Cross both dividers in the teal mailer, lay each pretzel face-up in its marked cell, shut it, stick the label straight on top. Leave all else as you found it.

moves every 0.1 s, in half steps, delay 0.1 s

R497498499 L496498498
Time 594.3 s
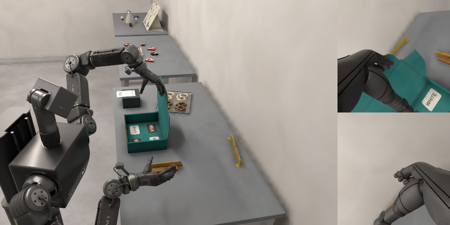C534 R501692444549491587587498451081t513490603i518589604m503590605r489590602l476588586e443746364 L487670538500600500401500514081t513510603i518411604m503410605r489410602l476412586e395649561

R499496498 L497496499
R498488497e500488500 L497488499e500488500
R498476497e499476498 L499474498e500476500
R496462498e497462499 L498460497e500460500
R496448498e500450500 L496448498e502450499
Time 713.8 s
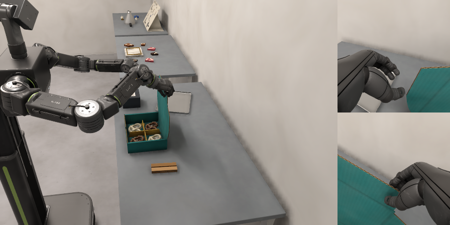C534 R504671538515595529596479519006t513530605i520549606m506548606r492534556l482533550e434651457 L489699610546561436419500441024t513479604i520442605m505443605r492466555l482467550e376681642

Rt500505500i500494500m500495500
R496498498501500497500
R491500496504500484500t501508497i499496498m499496497r500500499l500500499
R483504494507500468500t502517493i498492496m499493495r500500497l500500498
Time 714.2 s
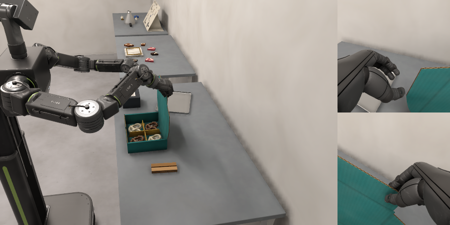C534 R504671538515594529596479519000t513532605i520545606m506544606r492534556l482533550e434651457 L489698610546561436419500441024t513479604i520442605m505443605r492466555l482467550e376681642

R475506494510500457500t503523488i497490494m499490493
R471506494509500453500t502521490m499490494l501500498
R471508494510500450500t502521490i497487494m498488494r500500498l501500498
R472510496509500448500i497487495r500500498
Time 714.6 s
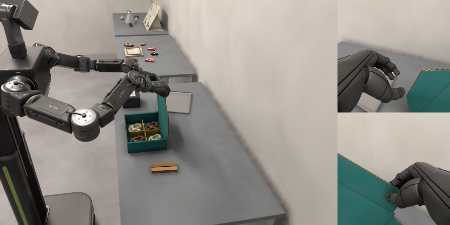C534 R501672537536587533589457517000t514534604i520545605m507544605r492534553l483533548e432656452 L489698610546561436419500442024t513479604i520442605m505443605r492466555l482467550e376681642

R474514495511500447500r500500498l500500498
R476518495511500447500
R478522494509500448500t501520491i496486494r500500498l500500498e469570486
R481526495509500448500e467572491
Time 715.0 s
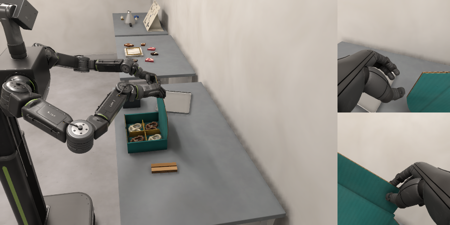C534 R498672536559571538573433514000t513535604i520546606m501543605r492534551l482533546e427666447 L489698610546561436419500442024t513479604i520442605m505443605r492466555l482467550e376681642

R482530497509500448500e466574497
R485534497509500448500m503488493r500501498l500501499
R486538496509500448500
R489542497510500450500t502520491i495487495m502489494l500501499
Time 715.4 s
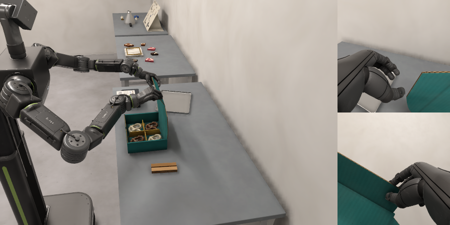C534 R495674536576550541551414510000t514536603i522546606m503544606r492534549l482533544e422676445 L489698610546561436419500442024t513479604i520442605m505443605r492466555l482467550e377681642

R492546498510500450500
R493548500510500450500e472558528
R498552501507500449500t500516492i497484493m497484491r500501499l500501499
R501552502507500449500
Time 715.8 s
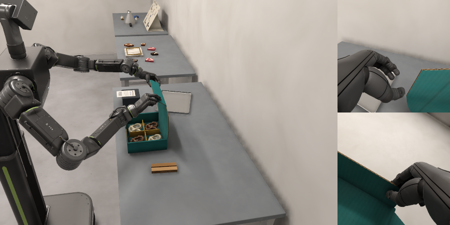C534 R494679535587524543525403504000t515539603i519549607m507548607r492535548l482534544e416688448 L489698610546561436419500441024t513479604i520442605m505443605r492466555l482467550e377681642

R506556503507498449500
R507552505509498453500i496486494m496483491r499501499
R506540506505498465500i495488495
Rt501520491i495489496m496484492
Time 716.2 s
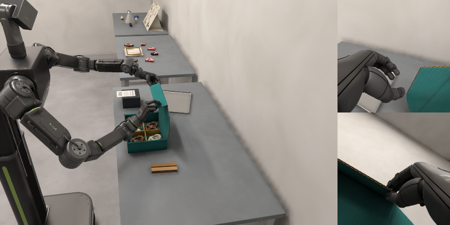C534 R495685535590496544497400499000t514535604i523546606m507547606r491536547l482535543e416692455 L489698610546561436419500441024t513479604i520442605m505443605r492466555l482467550e377681642

hold
hold
hold
hold
R500500500500500500500
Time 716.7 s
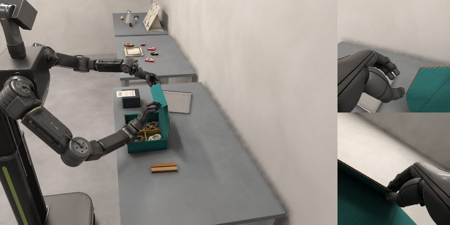C534 R495686536589490544490401498000t514536604i520547606m507548607r491536547l482535543e417693458 L489698610546561436419500441024t513479604i520442605m505443605r492466555l482467550e377681642

hold
hold
Rm496482490
hold
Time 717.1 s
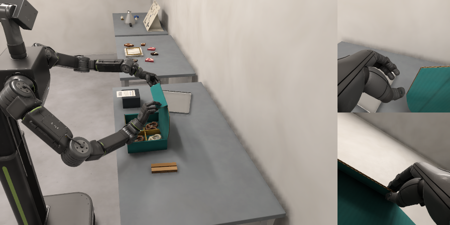C534 R495686536589489544489401498000t514536604i520546606m507547607r491536547l482535543e417693458 L489698610546561436419500441024t513479604i520442605m505443605r492466555l482467550e377681642

R499500498500500500500
R499500498
hold
hold
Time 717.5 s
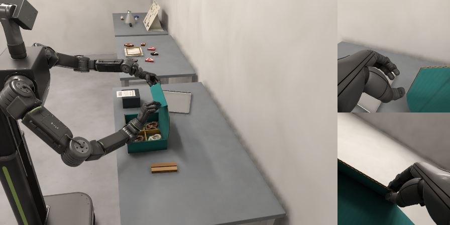C534 R495685536589489544489401498000t513535604i520546606m507547606r491536547l482535543e417693458 L489698610546561436419500441024t513479604i520442605m505443605r492466555l482467550e376681642

R500502500t503520490i498490496
R500504500t502513495i499494498m498489495 L502498487
R501510502498500504500t500502499i500499499m500498499 L509498460501500502500
R501516502499500505500t500499500i500501500m500501500 L515498435
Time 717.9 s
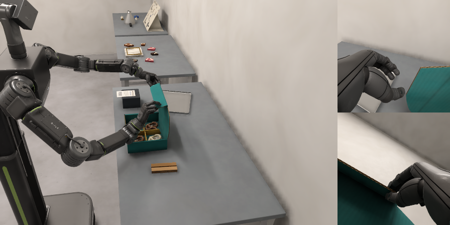C534 R495685536589489544489401498000t514535604i520546606m507547606r491536547l482535543e417693458 L489698610546561436419500441024t513479604i520442605m505443605r492466555l482467550e377681642

R501514502499500505500t500498500i499501500m500501500 L517498425
R495508491t500497500i499501500m500500499 L514498436
R477502472t500497500i499500499m500500499 L507498461
R460496452500502504500t500492500i499505499m499503498r500499502l500499502
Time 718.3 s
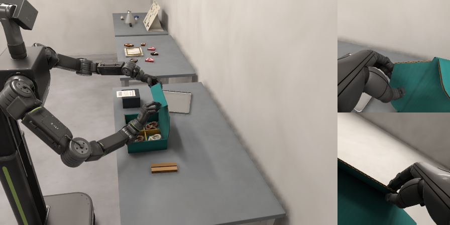C534 R495687535589491544491400498007t514533604i520552607m508553608r491536547l482535543e416693458 L492698599546562436419500442024t513479604i520442605m505443605r492466555l482467550e381684637

R448490435505506513500t499489500i499510498m498507497r500499503l500499503
R452484433513512527500i499507497m498505496r500498506l501498504
R468480445523520542500i500504497m498503497r500500504l501499504
R485478458526526557500m499500500r500500502
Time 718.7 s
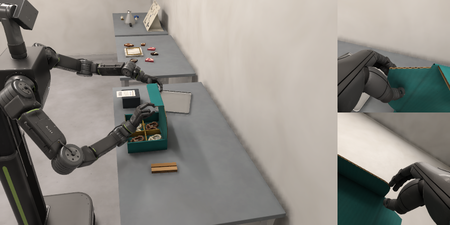C534 R488686526591498541500400495025t513523604i519561605m506559604r491534551l482533546e411694448 L492698598546562436419500442024t513479604i520442605m505443605r492466555l482467550e382684636

R500478468528528567500i501498500m499499501r500500502l500500502e483512494
R508484470526526573500t500499500i500497501m500498501e496504500
R516490468523522575500i500497502l500500502e507494500
R523498464522516577500r500500502e518482499
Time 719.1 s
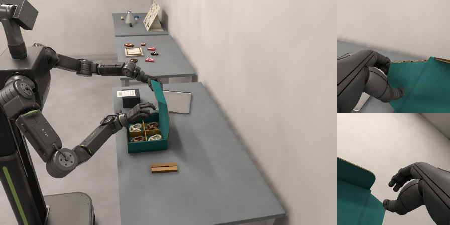C534 R488683520592527528533409477025t513522604i520559604m505558605r491534553l482533549e407696444 L492698598546562436419500442024t513479604i520442605m505443605r492466555l482467550e382684636

R530506460520510578500e524470493
R536514458523502579500e528460484
R544522460525492578500
R550528464532482574500
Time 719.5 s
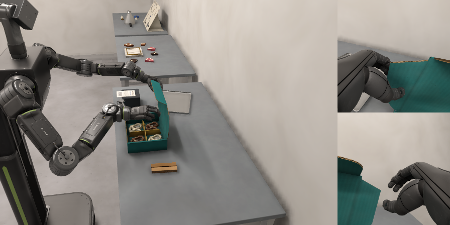C534 R492685514578556528563430466024t513521604i520558606m505558605r491534555l482533550e409692443 L492698598546562436419500441024t513479604i520442605m505443605r492466555l482467550e382684636

R556534469538474568500
R557538478547470561500
R557542490555468554500
R552540506557470546500
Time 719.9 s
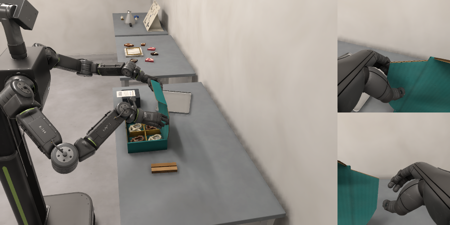C534 R501692510543574552590471467024t513521604i520558606m505558605r491534555l482533550e413685439 L492698598546562436419500441024t513479604i520442605m505443605r492466555l482467550e382684636

R542534529552476534500
R527524547541484522500
R509516559524492514500
R497508555
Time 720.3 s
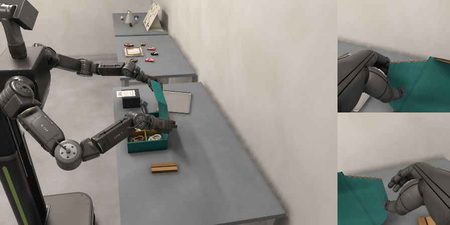C534 R507697515521563575597497475024t513521604i520558606m505558605r491534555l482533550e416682441 L492698598546562436419500441024t513479604i520442605m505443605r492466555l482467550e382684636

R493502539
hold
hold
hold
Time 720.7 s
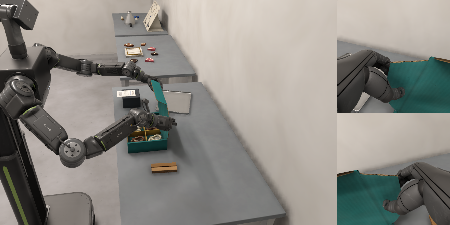C534 R507698521519562576597500476024t513521604i520558606m505558605r491534555l482533550e418684446 L492698598546562436419500441024t513479604i520442605m505443605r492466555l482467550e382684636

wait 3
R497500502
Re503494501
hold
R497498499
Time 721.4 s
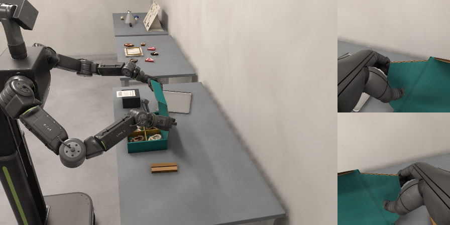C534 R507698522519562576597500476024t513521604i520558606m505558605r491534555l482533550e418684446 L492698598546562436419500441024t513479604i520442605m505443605r492466555l482467550e382684636

hold
hold
Ri500497500m500499501 Lt500499500i500501500m500501500
Rt500503501i500494500m500496501 Lt500496500i500504500m500505500
hold
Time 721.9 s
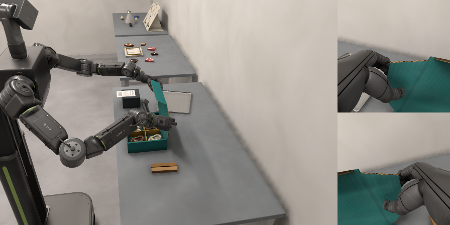C534 R507698522519562576597500476024t513521604i520557606m505558605r491534555l482533550e418683445 L492698598546562436419500441024t513479604i520442605m505443605r492466555l482467550e382684636

Rt500504501i500494500m500494500 Lt500496500i500504500m500505500
Rt500506500i500494500m500494500 Lt500497500i500504500m500505500
Rt500506500i500494500m500494500 Lt500497500i500504500m500505500
Rt500507499i500493499m500494499 Lt500497500i500505500m500505500
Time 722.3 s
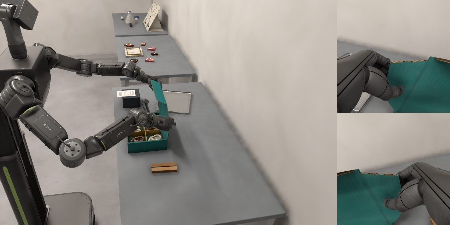C534 R507698522519562576597500476013t513525605i520550606m505552606r491534555l482533550e418683445 L492698598546562436419500441014t513475604i520447605m505449605r492466555l482467550e382684636

Rt500506499i500493499m500494499 Lt500496500i500505500m500505500
Rt500506500m500494500 Li500505500m500501500
Rt500503499i500499500m500499499 Lt499496500i500505500
Rt501511496i499497498m499495497r500500499l501500499 Lt499496500i500505500
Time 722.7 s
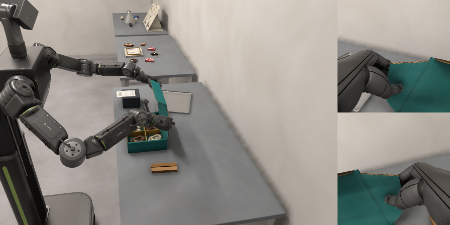C534 R507698522519562576597500476002t513530605i520543605m506546606r491534555l482533550e418683445 L492698598546562436419500441006t513471604i520453605m505453606r492466555l482467550e382684636

Rt502519491i498493496m499491494r500500498l501500498 Lt500499500m500502499
Rt503521490i497491495m499489494 Lt501492497i499503498m500506497r500500499l500500499
Rt503520491i497491496m499488494r500500498l501500498 Lt502484493i498506496m500510495r500500497l500500498
Rr500500498l501500498 Lt502479490i497508495m499511494
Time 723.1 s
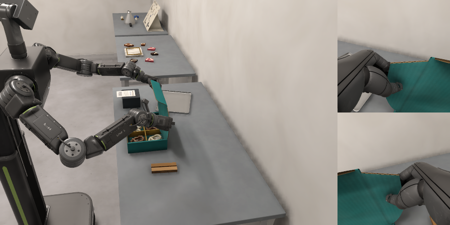C534 R507698522519562576597500476000t512533604i520542604m506546605r491534553l482533549e418683445 L492698598546562436419500442002t513469604i520457605m505453605r492466555l482467549e382684636

R492498498503512498500i498490496r500500498 Lt502481492l500500498
R485500497505526497500r500500498l500500498 L496498500502498499500m499511495r500500498l501500498
R477500500509538495500 L492500498499486498500r500500498
R473500502510544494500r500500498l500500498 L485500495497472495500i499508497r500500498l500500498
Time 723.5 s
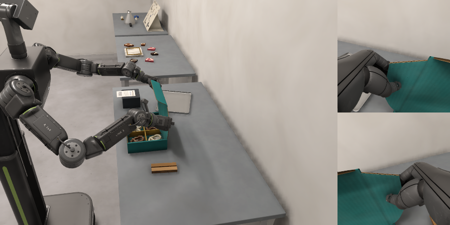C534 R506698522523561576596500471000t512533604i518542605m505546605r491534551l483533547e417685446 L492698597546562436419500442000t512467603i519457604m505454605r492466552l482467547e382684636

R471502506511546491500 L480500489492458491500r500500498l500500498
R468502509513548490500 L475500485491452489500
R467502515515548489500t505519492r500501498l500501498e471560554 L473502478489450485500t504482492m498512493r500500498l500499498
R468502521515546486500 L473502474490450483500e490564439
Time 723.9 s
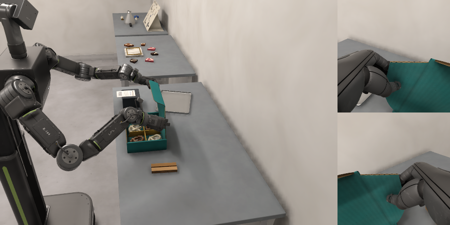C534 R503698522543555571586498449000t511533604i518542605m505546605r492534549l482533545e412694450 L490698597559559444431501428000t511466603i520457604m507453606r492466550l482467545e379691632

R470502527515546486500 L476502467490450483500e495562429
R473502532514544485500m499487492r500501499l500501499 L478500462491450480500t506485493m496514492r499499499l500499499e502558420
R476502537514544485500 L484500456491450480500t506487494i497510495e508554410
R477502539513544483500t506515494i498486494m499486492e472542600 L488500452492452479500i497512495m496516491
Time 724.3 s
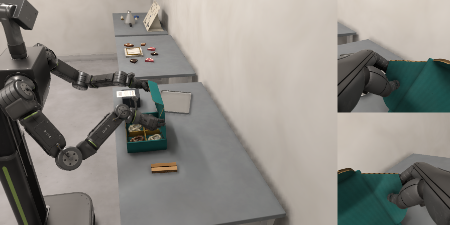C534 R499699523564547561570498428000t510536603i518545606m505547606r492535548l482534543e407703459 L487699595577550461454502411000t510463602i520455605m509452606r492466548l482466543e377701623

R466506534512534481500e458544587 L485504451494458478500e504546400
R455512522510520482500i498483493m499489495r500501499e446542555 L477508453496466477500t507488495r500499499e489546402
R443520510506508483500e442536515 L462516462499478478500m500515492e466546427
R439526503505500485500t502517493i499485494e445528488 L451522468500490479500m501512494e451538459
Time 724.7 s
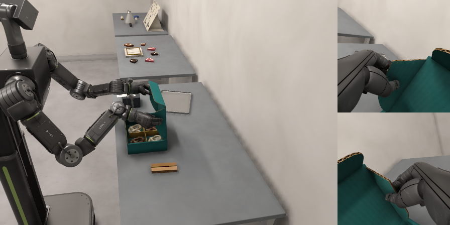C534 R495699527580536548553497415000t514534604i517547606m504546604r492536547l482535543e401710472 L485699589590539480477502403000t511464602i522455606m503454605r491465548l482465543e377708608

R440530500503494485500t499517492i495487494m502492496 L444528475502500483500t505484493i494514494m501508496e441530490
R443534498503492485500t497518492i494485493 L442532481503504485500e437524507
R447540496502490487500t498517492i497483492 L443538482504508486500
R449544495502490487500 L447544485505508485500
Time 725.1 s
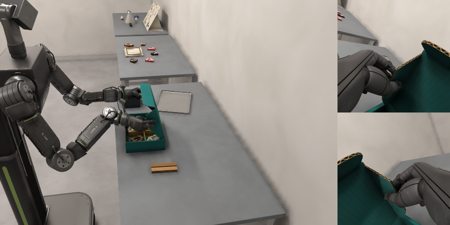C534 R486703526583528549552494415000t515535604i518547606m505545605r492536547l482535542e393714469 L477702586594530484482505402000t514466603i520454606m504456605r491464547l482465543e369714604

R453548495502490487500 L448550486505510485500
R456552496500490488500t497516492m498489494 L451554487504510486500
R460554495500490488500 L456556489505512488500
R465556495500490488500i499485493 L461558488505512488500
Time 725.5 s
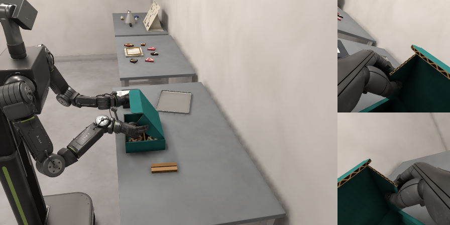C534 R479709524583521552555490417000t515534604i517546606m505546605r492536547l482535542e384716463 L468709585596522482479510403000t514466603i519454606m505455605r491464547l482465543e358716606

R474544499499490491500 L472546491e467500515
R484530500t498518493i499486494m502492496 L483530491t502484493i498515493m500510494
R492514502 L493514492502504499500
Lt500484493i496513494
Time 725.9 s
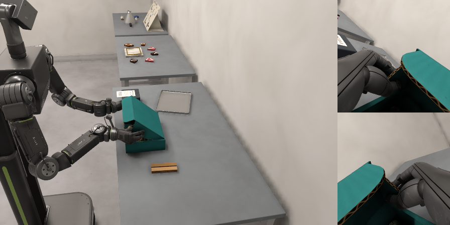C534 R475716524582516555557487419000t513533604i518545605m502544604r492536547l482535542e379717460 L463716584596517478476513404000t515467603i521454606m505455605r491464547l482465543e352717608

Rt497517493m501491495
Ri499484493 Lt497482493i493513494m498508496
Rt498510496i500489496m500494497
Rt500502499i500498499m499499499
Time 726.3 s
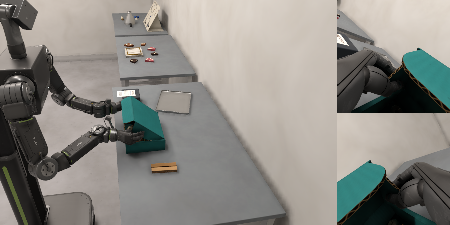C534 R474716523582516555557486419000t513534604i517546606m505546605r492536547l482535542e379717460 L463717584596517479476513404000t516467604i520454605m506455604r491464547l482465543e352717608

Rt500499500i499501500m499501500 Li496512495
Rt500499500i499501500m500502500
R499502503500498500500t500498500i499501500m500502500
Rt500497500i499501499m500502500 Lt497483492i494514494
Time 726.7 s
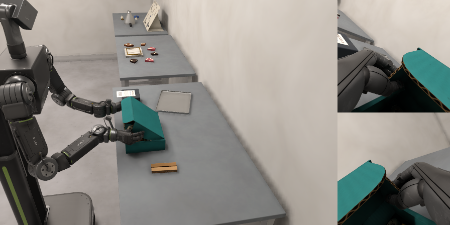C534 R474717524581516556558487419003t514532604i518549606m504547605r492536547l482535542e379717460 L463717584596517479476513404000t516467604i522454605m505456604r491464547l482465543e352717608

Rt500492500i499507499m500508500r500499502l500500501 L499502494500504500500
R498500501t499486501i501514499m500515500r500499503l500499503
Rt499482501i502520498m501518500r500498506l501498505 L498502497
Rt499480500i502519499m501518500r500500504l500499503
